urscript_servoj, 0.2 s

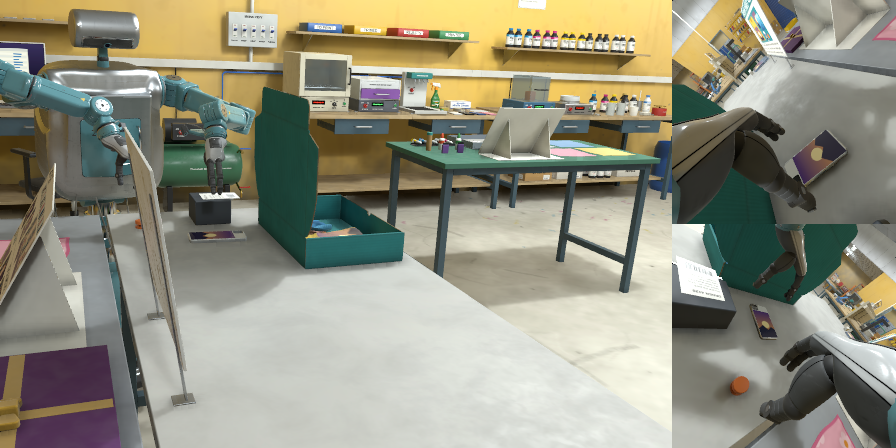R joints 116 31 -115 120 54 -58 84, 487 -64 136, 2 1 -100, 94 34 2, 62, tips 15 8 124, 21 86 126, 4 86 125. L joints 83 29 -69 82 54 -68 33, 642 123 142, 2 -1 -100, -95 31 -2, 96, tips 15 9 124, 21 -103 125, 4 -102 126. Torso joints 278. Base. Camera 2351 -700 568, -77 57 -27, 58 81 5
servoj([2.0222, 0.5381, -2.0088, 2.0914, 0.9425, -1.0139, 1.4624]) # right
rq_move(89) # right
set_thumb([0.015, 0.008, 0.124]) # right
set_index([0.021, 0.086, 0.126]) # right
set_middle([0.004, 0.086, 0.125]) # right
servoj([1.4436, 0.4997, -1.2020, 1.4284, 0.9466, -1.1890, 0.5722]) # left
rq_move(0) # left
set_thumb([0.015, 0.009, 0.124]) # left
set_index([0.021, -0.103, 0.125]) # left
set_middle([0.004, -0.102, 0.126]) # left
set_torso([0.278])
set_base([0.000, 0.000, 0.0000])

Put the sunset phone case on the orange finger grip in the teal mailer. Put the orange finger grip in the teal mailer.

servoj([1.9865, 0.4762, -2.0256, 2.0394, 0.9127, -1.0006, 1.4968]) # right
set_index([0.021, 0.085, 0.126]) # right
servoj([1.4347, 0.4302, -1.2093, 1.2795, 0.9467, -1.1178, 0.4995]) # left
rq_move(1) # left
set_thumb([0.015, 0.008, 0.124]) # left
set_index([0.021, -0.102, 0.125]) # left
set_middle([0.004, -0.102, 0.125]) # left
